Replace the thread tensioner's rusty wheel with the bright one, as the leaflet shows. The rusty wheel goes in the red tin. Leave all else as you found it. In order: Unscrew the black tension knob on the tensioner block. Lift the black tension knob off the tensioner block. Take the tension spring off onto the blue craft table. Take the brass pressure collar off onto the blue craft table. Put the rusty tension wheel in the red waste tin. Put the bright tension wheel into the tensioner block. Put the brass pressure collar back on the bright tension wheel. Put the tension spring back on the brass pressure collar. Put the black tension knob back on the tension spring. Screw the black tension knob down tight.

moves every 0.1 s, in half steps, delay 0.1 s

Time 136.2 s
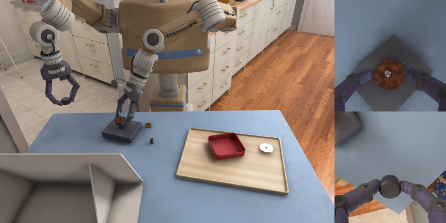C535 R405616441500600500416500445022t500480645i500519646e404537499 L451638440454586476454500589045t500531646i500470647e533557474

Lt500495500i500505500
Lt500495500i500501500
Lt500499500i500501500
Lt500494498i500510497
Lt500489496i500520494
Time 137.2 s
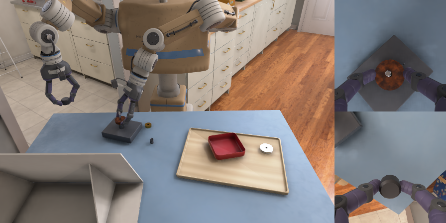C535 R405616441500600500416500445022t500480645i500519646e404537499 L451636439454586476454500589035t500525645i500474646e533555474

L503458502
L503456502
L503456502
L502456501
L502458501
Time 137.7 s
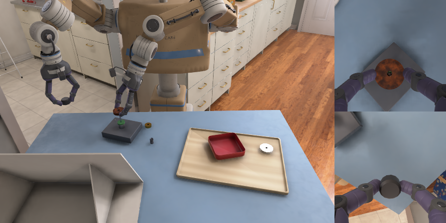C535 R405616441500600500416500445022t500480645i500519646e404537499 L451625439454586476454500589034t500525645i500474646e534549476

L509456501
L517452499500498500500
L540464492500494500500
L571484480500490500500
L594500472500488500500e570486484
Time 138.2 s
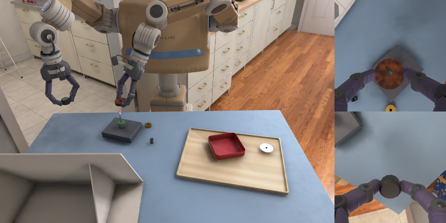C535 R405616441500600500416500445022t500480645i500519646e404537499 L459617437455586474450500587034t500525645i500474646e542543476

L603504469500486500500
L605504470500484500500
L604504471501484498500
L602504470501486498500
L606504468500484500500
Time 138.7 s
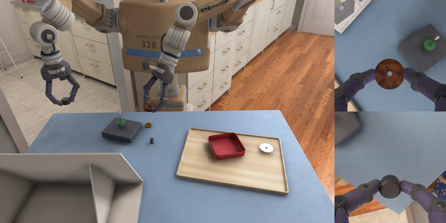C535 R405616441500600500416500445022t500480645i500519646e404537499 L486618428459586468439500579034t500525645i500474646e563541474

L605504470500484500500
L603504469501484498500
L603504469501484498500
L603506469500484500500
L600504469500486500500
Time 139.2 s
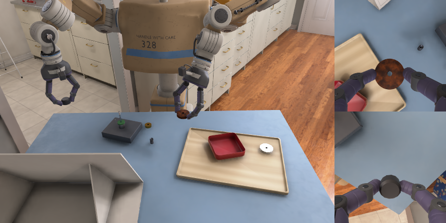C535 R405616441500600500416500445022t500480645i500519646e404537499 L514620419464585463428500570034t500525645i500474646e582543476

L602504470500486500500e552510515
L599508471500484500500
L591512473500482500500
L573526479501486498500
L554544484e526542492
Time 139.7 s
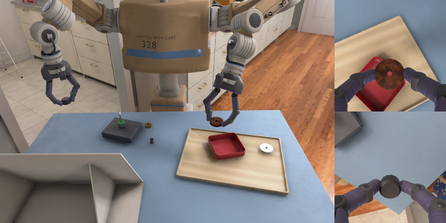C535 R405616441500600500416500445022t500480645i500519646e404537499 L538624411469586459419499559034t500525645i500474646e595547480

L533552492
L515546498498498499500
L503530502
L498510503
hold
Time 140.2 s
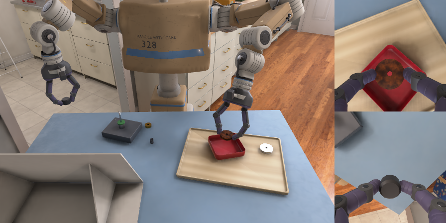C535 R405616441500600500416500445022t500480645i500519646e404537499 L543635409470586458419500558034t500525645i500474646e598554478

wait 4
L496496502
hold
hold
hold
L501518503
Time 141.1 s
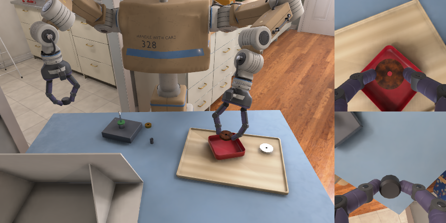C535 R405616441500600500416500445022t500480645i500519646e404537499 L542635409470586458419500558034t500525645i500474646e598554478

L501540503
L500548504
L500544504
L500532504
L501522503
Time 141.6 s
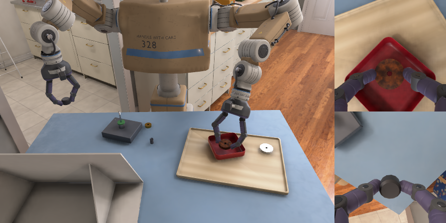C535 R405616441500600500416500445022t500480645i500519646e404537499 L542646409470586458419500558034t500525645i500474646e598560475

hold
L498500503
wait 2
Lt500488497i500518495
Lt500496499i500506499
Lt500501500i500499500
Lt500503500i500497500
